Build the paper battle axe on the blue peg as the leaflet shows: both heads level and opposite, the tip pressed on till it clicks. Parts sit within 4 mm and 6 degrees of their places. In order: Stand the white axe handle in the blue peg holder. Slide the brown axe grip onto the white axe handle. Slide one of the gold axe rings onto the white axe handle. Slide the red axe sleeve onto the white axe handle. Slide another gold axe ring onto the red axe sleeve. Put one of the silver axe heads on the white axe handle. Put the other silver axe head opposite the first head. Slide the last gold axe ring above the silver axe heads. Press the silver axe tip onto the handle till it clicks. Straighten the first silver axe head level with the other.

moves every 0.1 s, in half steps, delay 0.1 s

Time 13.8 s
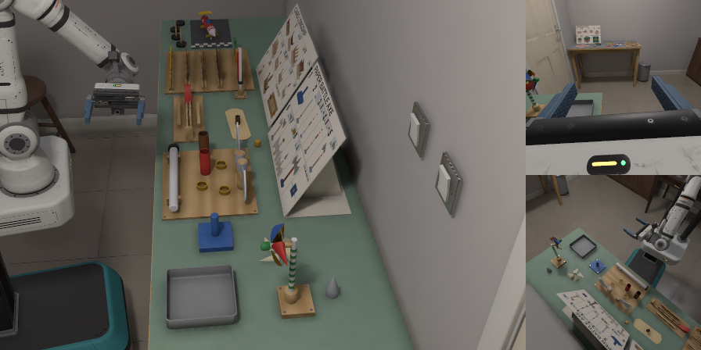C538 R414700570507507400401492493110e347631606

hold
R512508498504496497500
R528520498509490493500
R546538497516482488500
R557552500522476487500
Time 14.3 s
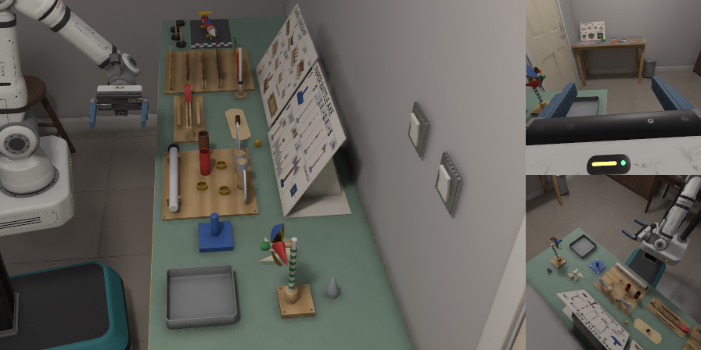C538 R418703570512511401401496488110e348631606

R557560504525474488500
R554566508527474490500
R548568511529474490500
R542568514531474492500
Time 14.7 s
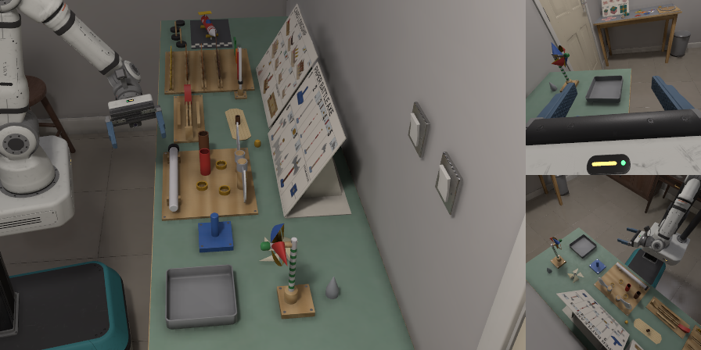C538 R430716571531526409405509470110e351631607

R537566519531476493500
R533564521534480495494
R530562524534482495500
R526558525536482495487
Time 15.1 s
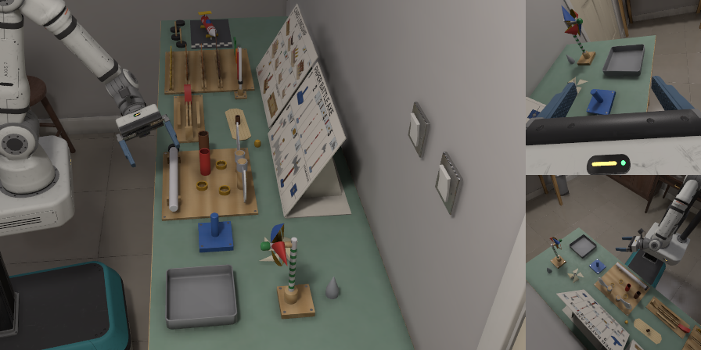C538 R438730575546544423411522459110e353632607

R520554529536484497500
R519550532538486499493
R515548534538488499500
R513546535538488501493
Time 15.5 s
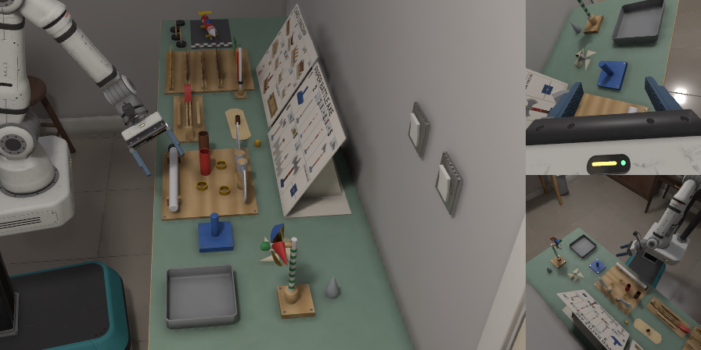C538 R443742581555561443417535457091e354632606

R509542537539490503500
R507538537539490503493
R504532540537492505500
R502528540537492507493
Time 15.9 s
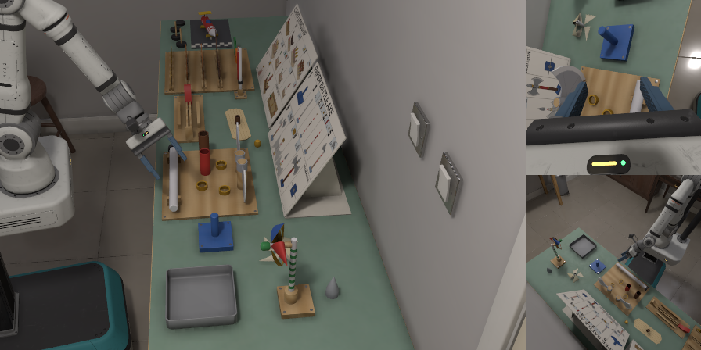C538 R445749588558573463419545462077e355632605

R502524542537494507500
R500522540538494509493
R498518541538494511500
R495514539538494511493
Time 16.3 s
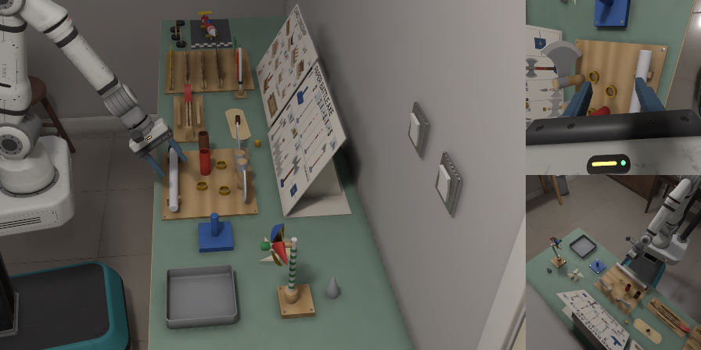C538 R445755596555583487418550471063e356632603

R495510539536496513500
R495506539536496515494
R495502537535494517500
R497498535535494519497
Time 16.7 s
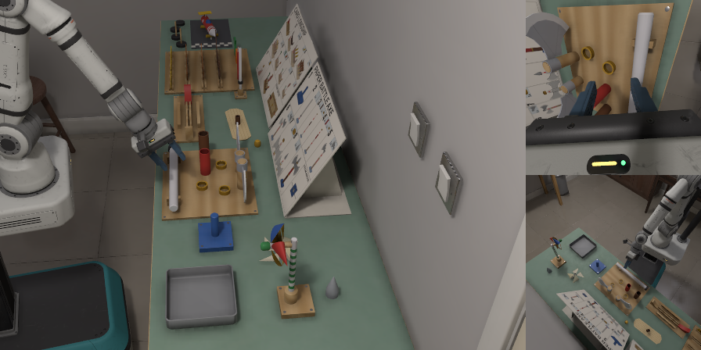C538 R444758606546588515414548483049e359633602

R497496533533494521500
R496496529531494522500
R488496528530494524500
R479496525528494526500
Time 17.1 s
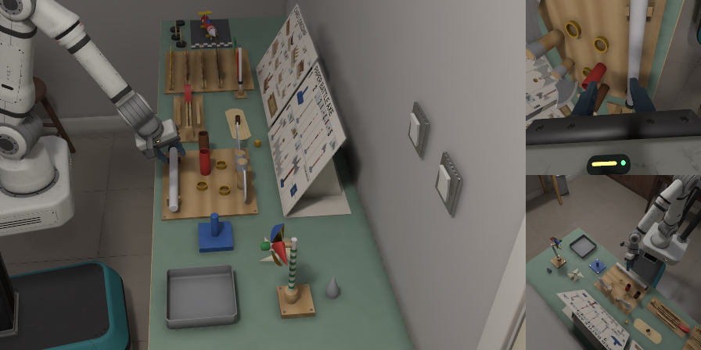C538 R443757612531587537408537489046e364634600

R474496518522496525500
R473496512517498520500
R479498507510498513500
hold
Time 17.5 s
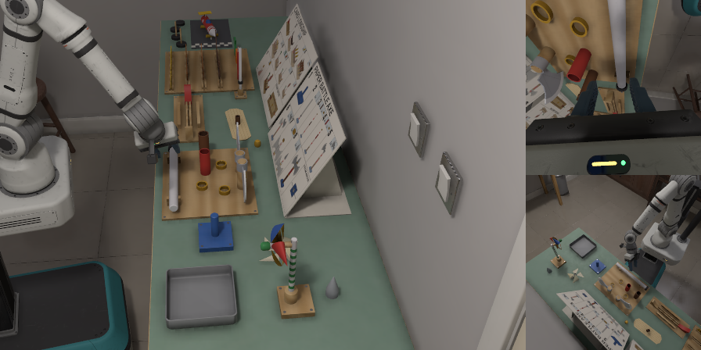C538 R438756616516585551403523491046e369635598

hold
R500502502
R502516512504498501500
R505534521509498505500
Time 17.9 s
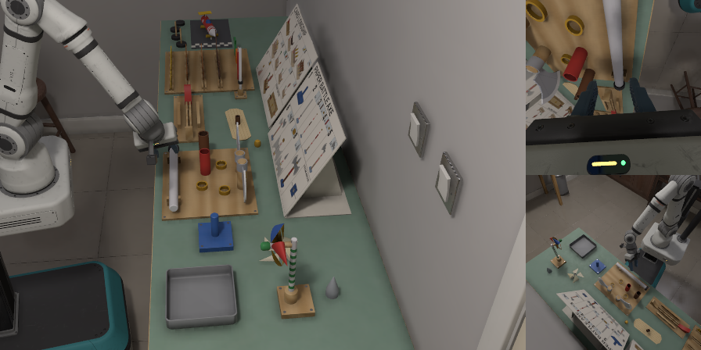C538 R437756616515585551403522491046e369635597

R508554531511496508500
R508566539514494510500
R506568540516494510500
R505560534513496508500
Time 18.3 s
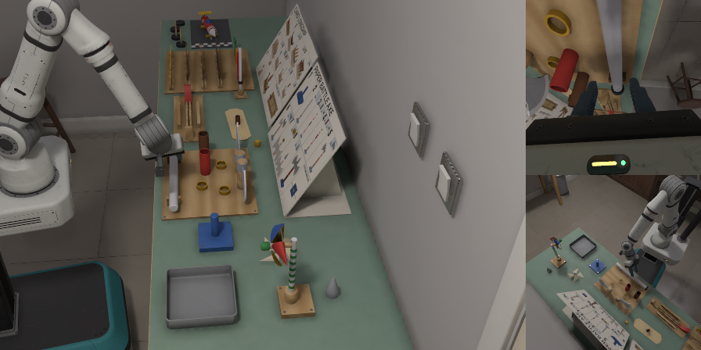C538 R439769624507580559402517489046e383641596

R503548524509498505500
R502538516
R501532510502500502500
R499526506500500500473
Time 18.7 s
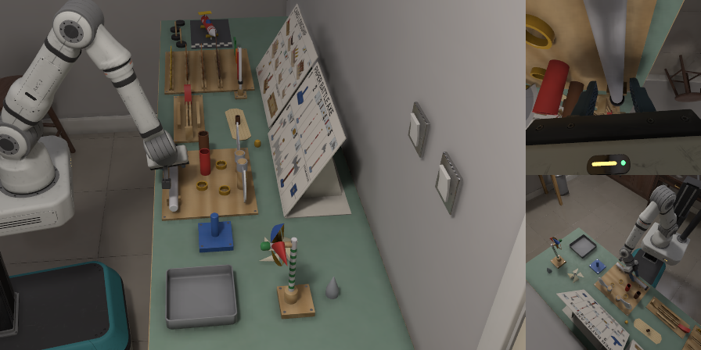C538 R439779628504577564402514488046e396649596

R498518502500500500500
R498508500
hold
hold
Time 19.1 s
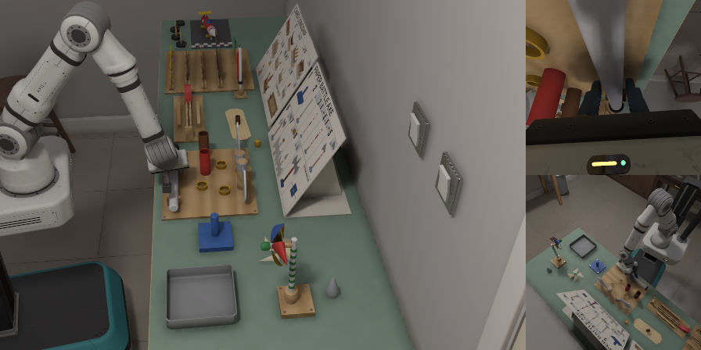C538 R439782629503577564402514488030e400651596

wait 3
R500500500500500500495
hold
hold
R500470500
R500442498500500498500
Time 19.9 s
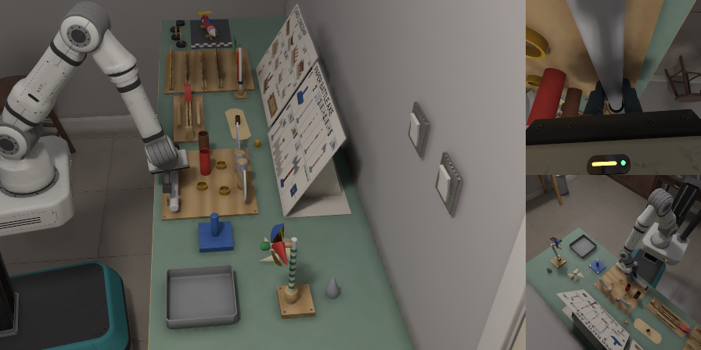C538 R439782629503577564402514488024e400651596

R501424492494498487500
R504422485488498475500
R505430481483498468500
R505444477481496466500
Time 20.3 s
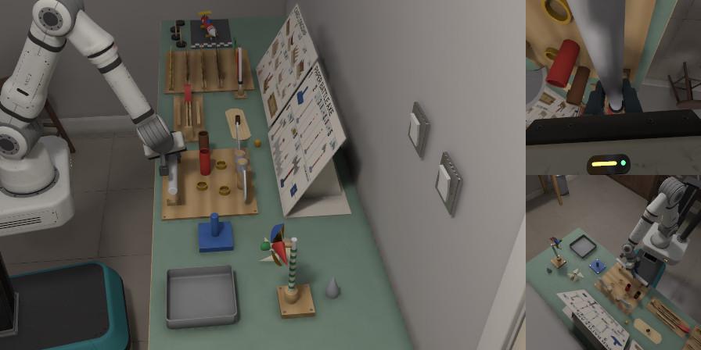C538 R440768627510579561403522487024e385642597

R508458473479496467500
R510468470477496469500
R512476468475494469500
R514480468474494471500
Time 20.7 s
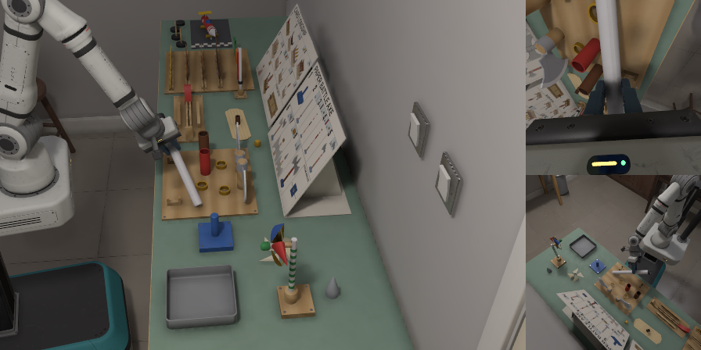C538 R442757621530583548413544478023e369635600

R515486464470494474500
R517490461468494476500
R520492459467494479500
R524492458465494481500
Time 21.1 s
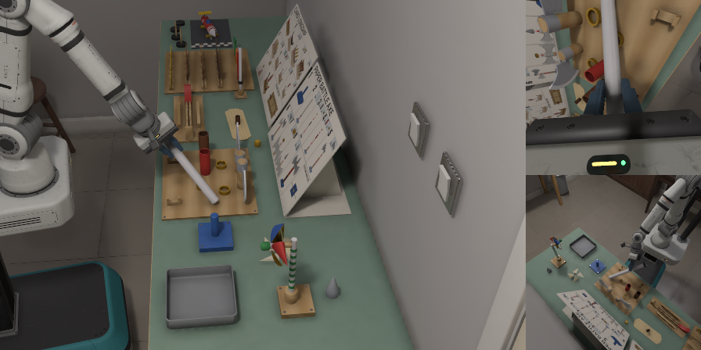C538 R445755613544584531424553463023e361633601

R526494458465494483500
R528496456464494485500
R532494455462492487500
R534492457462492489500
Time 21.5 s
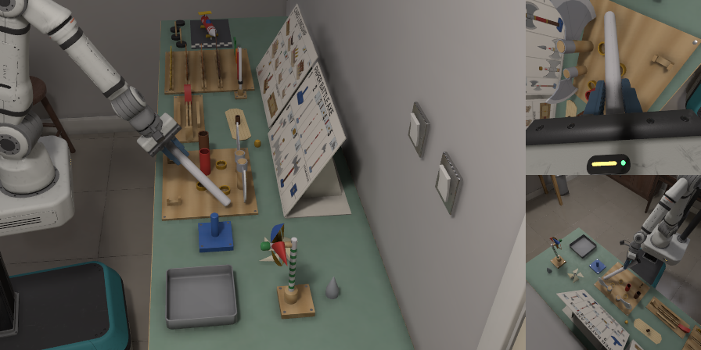C538 R450753604553584511432550446023e359633602

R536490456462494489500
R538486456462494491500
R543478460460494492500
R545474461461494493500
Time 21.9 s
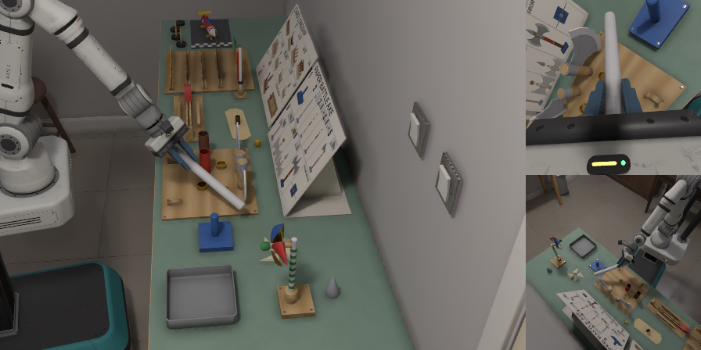C538 R458751594559580491439537430023e362633602

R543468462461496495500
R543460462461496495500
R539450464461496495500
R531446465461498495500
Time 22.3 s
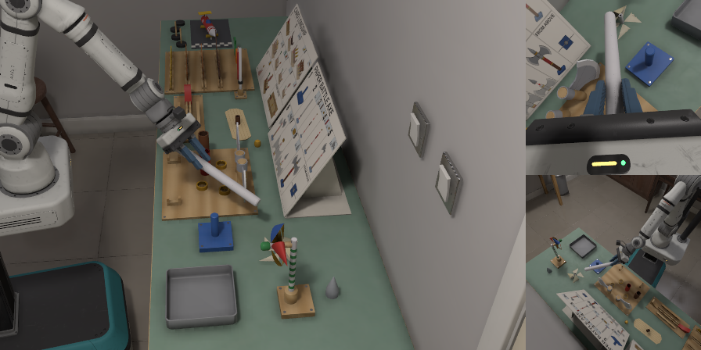C538 R468744586562573471442517420023e366634603

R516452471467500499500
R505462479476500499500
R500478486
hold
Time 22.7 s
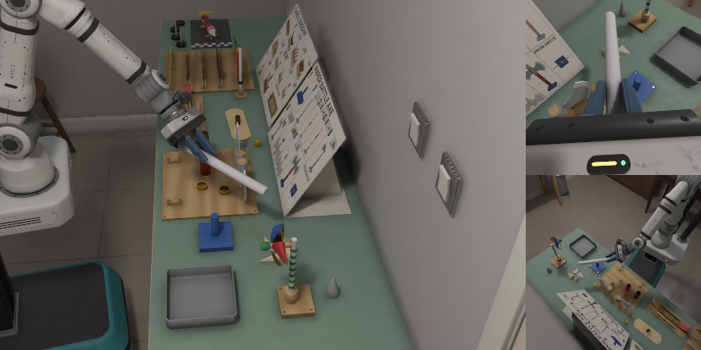C538 R471735581563565457443500418023e365634604

hold
hold
R498514516502510500500
R495528535506520499500
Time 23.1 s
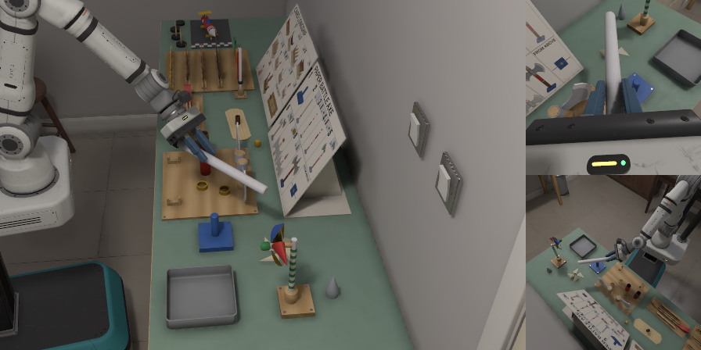C538 R470734581562565456442501419023e364634604

R486540557510528499500
R471544569512532496500
R454542577510534497500
R445536583508534497500
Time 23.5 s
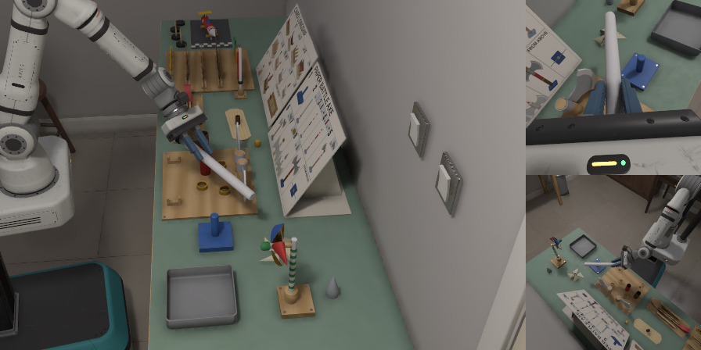C538 R466743593554567448426507433023e371636609

R439530583505534495500
R437528582503534495500
R439530579499534496500
R440536577495534497500
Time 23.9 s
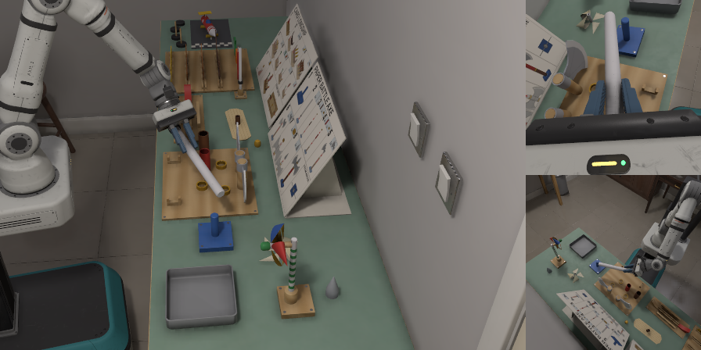C538 R455749609544567440414512451023e374638619

R447546570492536497500
R454554563490536497500
R463564550488534500500
R469570539488530500500
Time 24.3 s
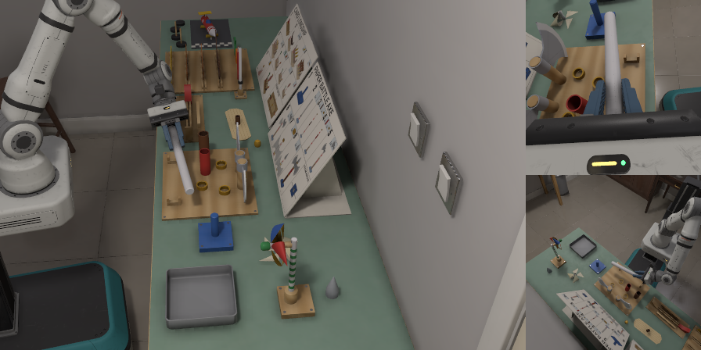C538 R444758624528562427404512473023e382646634

R481564523490520501500
R491550509494510501500
R496526501
hold
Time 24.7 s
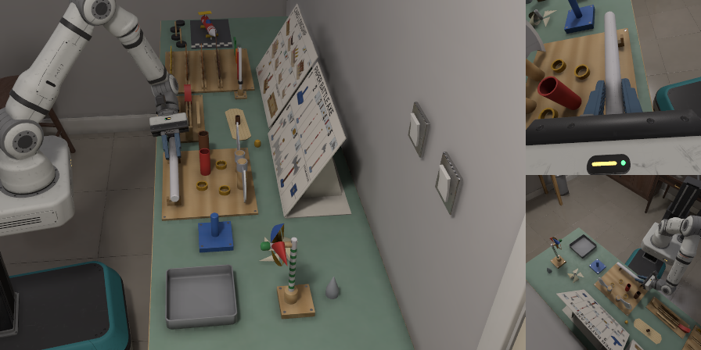C538 R439772629516556419401510488023e392658647

R500500500
hold
R500502500
R498510500498502500500
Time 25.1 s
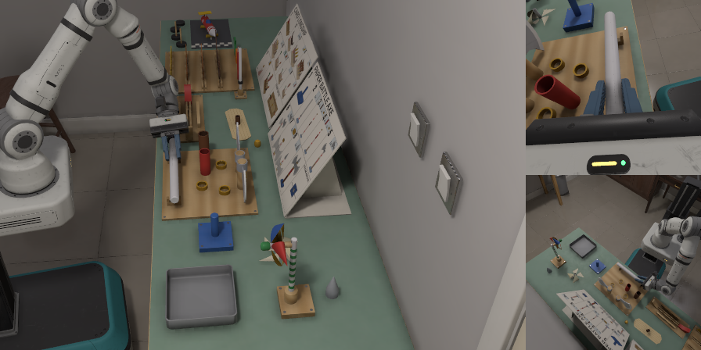C538 R439772630516556419401510488023e393658647

R498520500496502499500
R500524500496502499500
R500518500
R500516500
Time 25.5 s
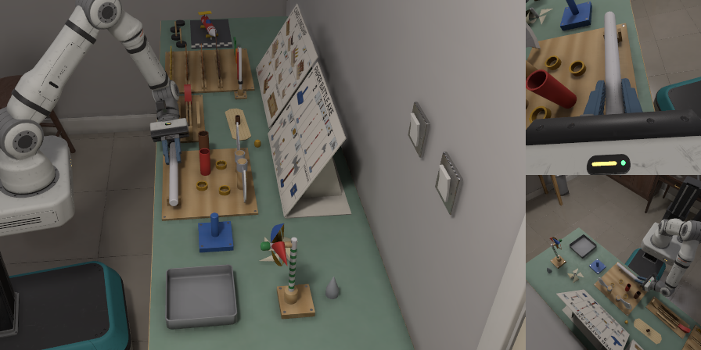C538 R439776630515554418401510489023e395662649

R500514500500500500523
R500510500
R500504500
hold
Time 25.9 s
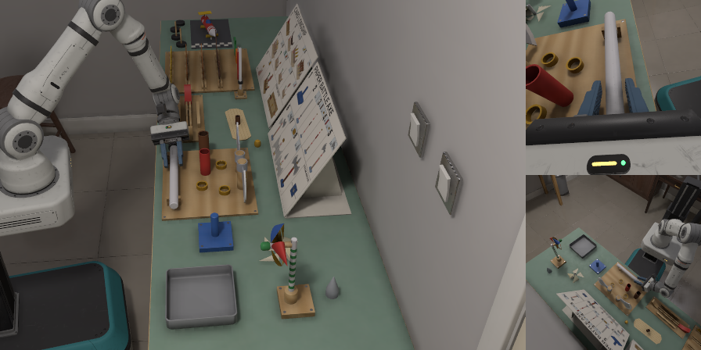C538 R439779630515554417401510489038e397664651

hold
hold
R500496500
R500474500
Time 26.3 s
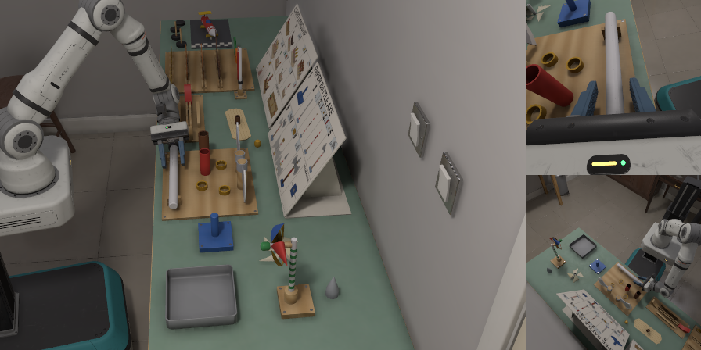C538 R438779630515554417401510489046e397664651

R500452500
R500440498507494495500
R501440494516488488500
R506448485524484484500
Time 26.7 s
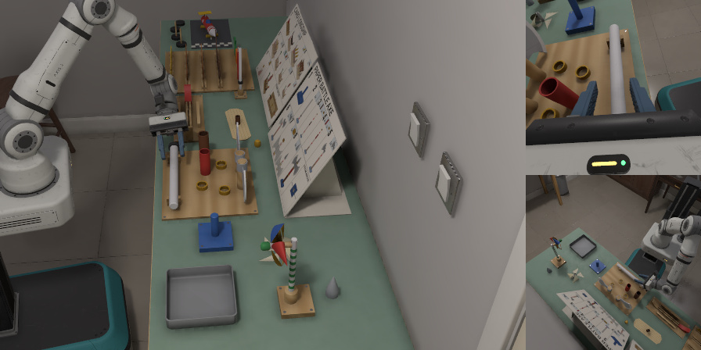C538 R439769629519557420402513487046e392657647

R509460480526482484500
R513474478528482484500
R513482478530484484500
R515490476532486485500
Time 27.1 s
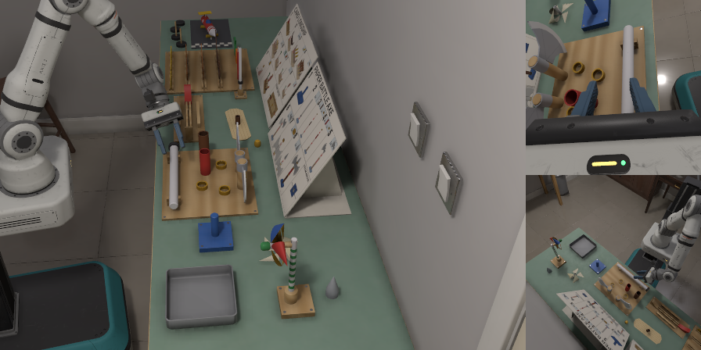C538 R441761625535568436407529479046e380644634

R515496478535486489500
R513500480535488491500
R512504482535488493500
R512508484536488495500
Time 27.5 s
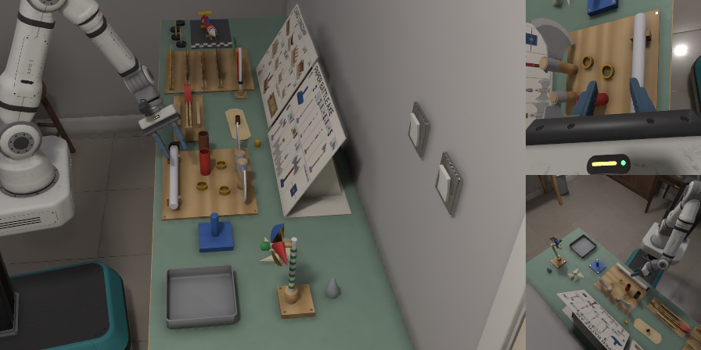C538 R444760621547578458411541479046e372638622

R510510486536490497500
R509510491536490499500
R507510493537490503500
R509510495537492505500
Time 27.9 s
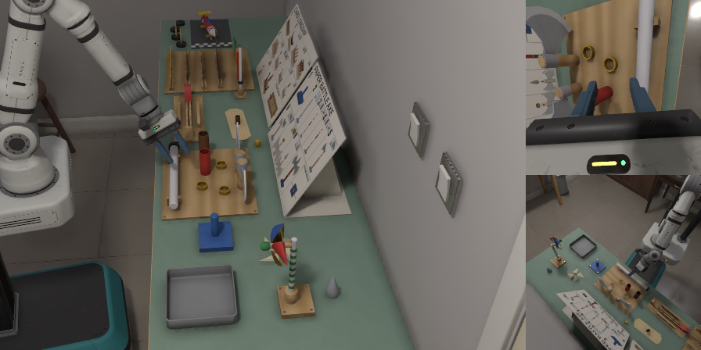C538 R446763618550585484414548484046e368635613

R509510495535492507500
R508510497534490511500
R508508497534490511500
R507504495534490513500
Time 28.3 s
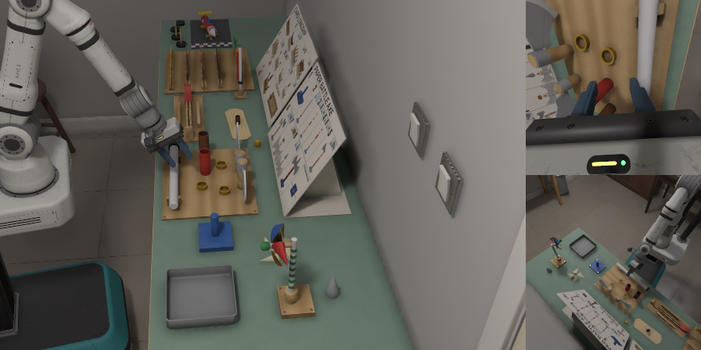C538 R448765617545589510412546490046e369635607

R505500495533488516500
R499496492531486518500
R493492491531486520500
R478488489527486522500
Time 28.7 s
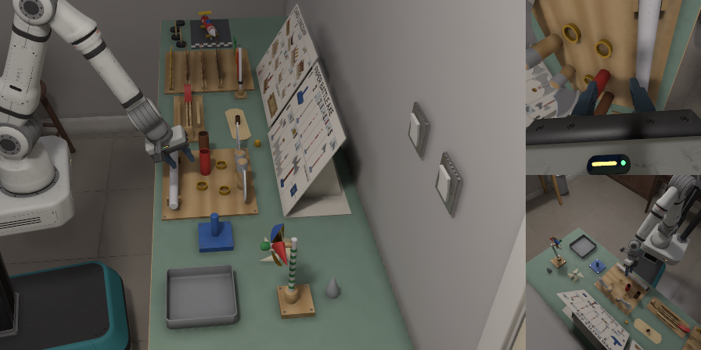C538 R449765616535588531408539492046e374637601

R466484487525486523500
R458482488519490520500
R460484490512494514500
R475492495505496509500
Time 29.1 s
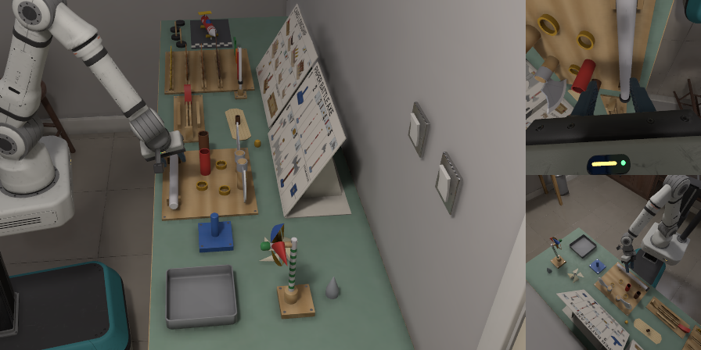C538 R442762613518585549404526490046e376638596

R492498497503498504500
hold
hold
R500518516505500505500
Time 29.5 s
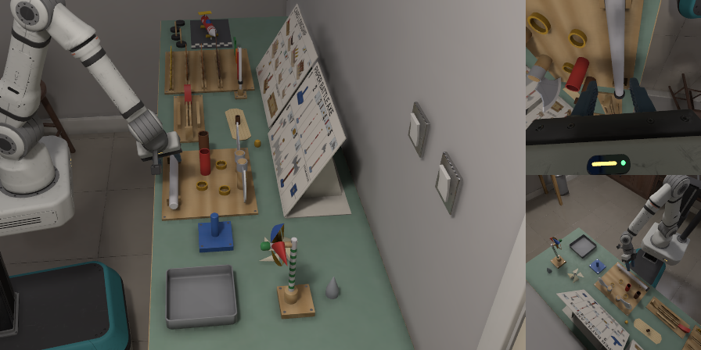C538 R439761612513584552403522489046e375638595

R503540532510498513500
R505560546515496520500
R503566548517498522500
R500560540514498516500
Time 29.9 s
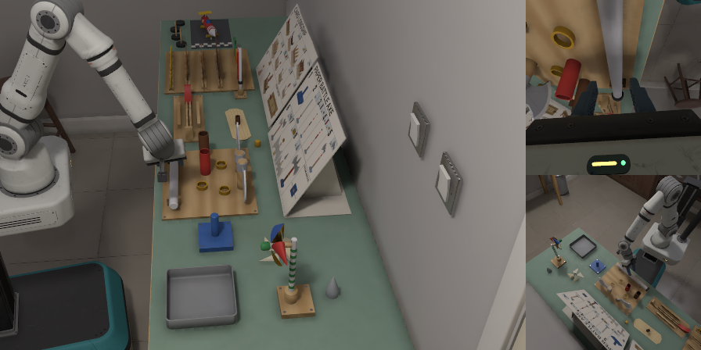C538 R440770619504581559402513489046e385642594

R500548526509500509500
R500538516505500505500
R499532508500500502473
R501520504
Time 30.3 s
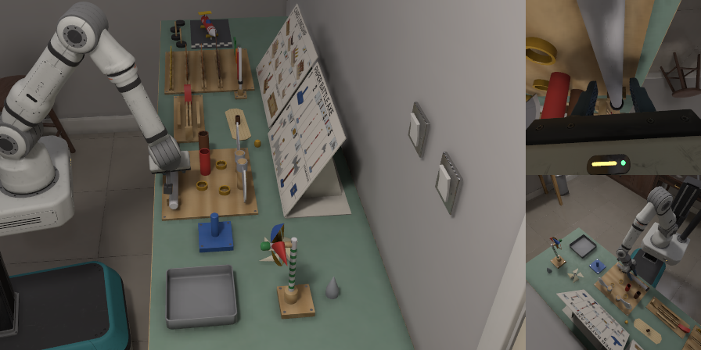C538 R440780625498577564401507489046e399651594

R500508500
R500502500
hold
hold
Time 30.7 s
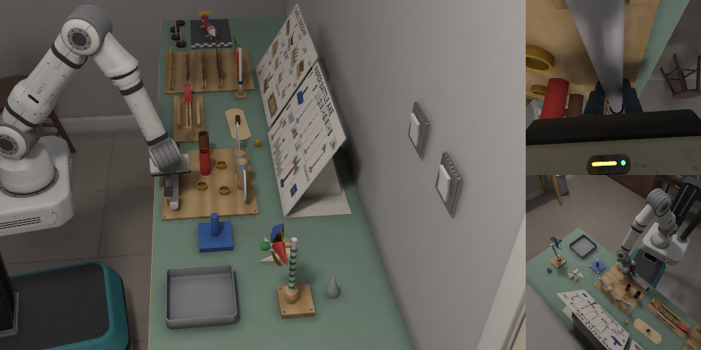C538 R440782625498577563401507489024e401652594

hold
R500500500500500500495
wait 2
R500474500
R500446498500500498500
R501430492496500488500
R504432485491498477500
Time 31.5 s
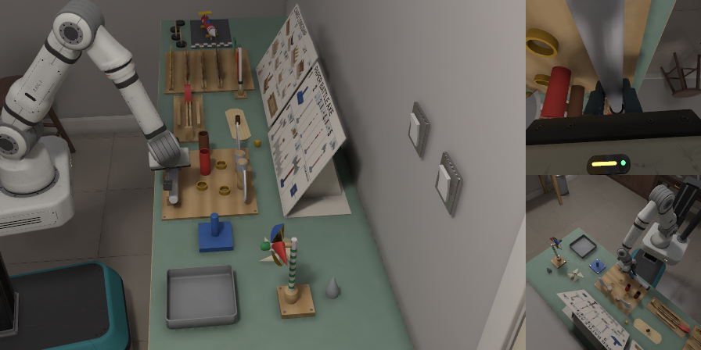C538 R440775625499578563401508489024e397649594

R506440483486498470500
R505450481483498466500
R505462479483496466500
R505468477481494468500
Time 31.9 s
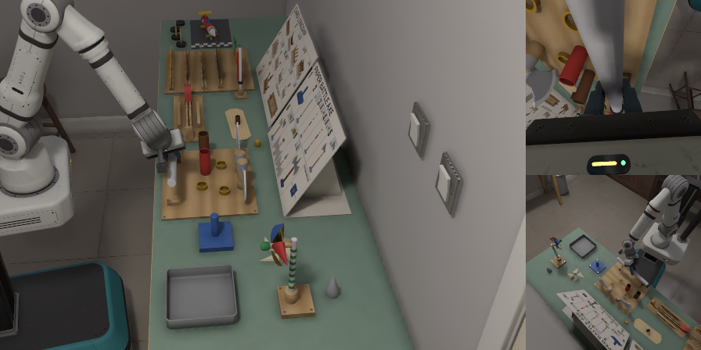C538 R441763621516582555405529485023e380639597

R507472477478494471500
R507474477476496471500
R508478475476494471500
R510480472474494471500
